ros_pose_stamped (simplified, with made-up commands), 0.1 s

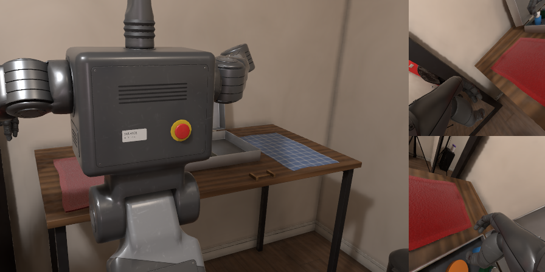R 593 -206 131, 0 0 -100, 77 64 0, 51, tips 16 14 124, 24 81 125, 7 81 125, -10 40 65, -21 39 59. L 468 277 192, 0 -1 -100, -98 22 0, 20, tips 15 -30 124, 23 -64 125, 6 -64 125, -10 -40 66, -21 -39 60. Base. Camera -786 239 560, 85 -44 -30, -45 -89 4
right_pose: {position: {x: 0.5927, y: -0.2059, z: 0.1312}, orientation: {x: 0.425, y: 0.905, z: 0.002, w: 0.000}}
right_gripper: {position: 0.0514}
right_thumb: {thumb_x: 0.0155, thumb_y: 0.0143, thumb_z: 0.1245}
right_index: {index_x: 0.0236, index_y: 0.0809, index_z: 0.1253}
right_middle: {middle_x: 0.0067, middle_y: 0.0805, middle_z: 0.1249}
right_ring: {ring_x: -0.0098, ring_y: 0.0404, ring_z: 0.0650}
right_little: {little_x: -0.0212, little_y: 0.0391, little_z: 0.0588}
left_pose: {position: {x: 0.4679, y: 0.2770, z: 0.1918}, orientation: {x: 0.624, y: -0.781, z: 0.002, w: 0.003}}
left_gripper: {position: 0.0195}
left_thumb: {thumb_x: 0.0150, thumb_y: -0.0296, thumb_z: 0.1244}
left_index: {index_x: 0.0233, index_y: -0.0641, index_z: 0.1255}
left_middle: {middle_x: 0.0065, middle_y: -0.0641, middle_z: 0.1250}
left_ring: {ring_x: -0.0098, ring_y: -0.0404, ring_z: 0.0659}
left_little: {little_x: -0.0215, little_y: -0.0391, little_z: 0.0597}
base: {forward: 0.0000, left: 0.0000, turn_left: 0.000}

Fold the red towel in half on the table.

right_pose: {position: {x: 0.6241, y: -0.1820, z: 0.1063}, orientation: {x: 0.486, y: 0.874, z: -0.001, w: 0.001}}
right_gripper: {position: 0.0475}
right_thumb: {thumb_x: 0.0155, thumb_y: 0.0179, thumb_z: 0.1244}
right_index: {index_x: 0.0237, index_y: 0.0779, index_z: 0.1253}
right_middle: {middle_x: 0.0067, middle_y: 0.0776, middle_z: 0.1250}
right_ring: {ring_x: -0.0098, ring_y: 0.0404, ring_z: 0.0653}
right_little: {little_x: -0.0206, little_y: 0.0395, little_z: 0.0588}
left_pose: {position: {x: 0.5099, y: 0.2492, z: 0.1668}, orientation: {x: 0.617, y: -0.787, z: 0.001, w: 0.004}}
left_gripper: {position: 0.0230}
left_thumb: {thumb_x: 0.0150, thumb_y: -0.0276, thumb_z: 0.1244}
left_index: {index_x: 0.0233, index_y: -0.0653, index_z: 0.1255}
left_middle: {middle_x: 0.0065, middle_y: -0.0652, middle_z: 0.1250}
left_ring: {ring_x: -0.0098, ring_y: -0.0404, ring_z: 0.0660}
left_little: {little_x: -0.0213, little_y: -0.0391, little_z: 0.0598}
